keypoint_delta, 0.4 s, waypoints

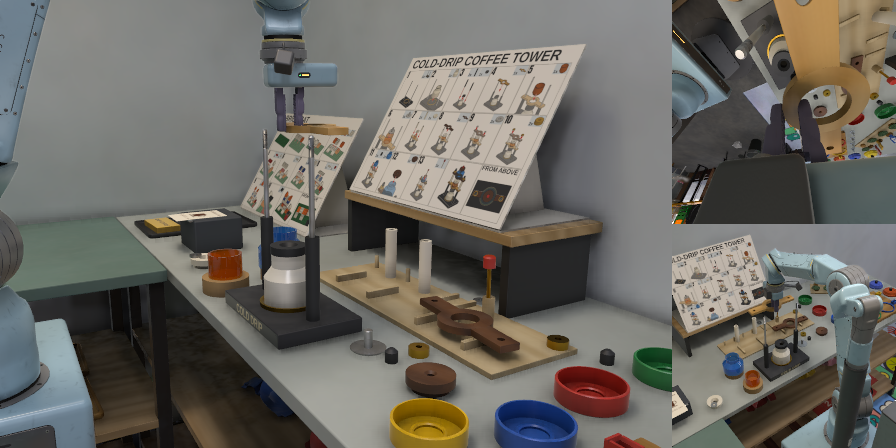R -76 45 915, 1 100 0, 95 -1 31, 14. Camera 1146, 0 21 98, 100 0 0

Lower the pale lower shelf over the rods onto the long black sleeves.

R467488466506501502495501499
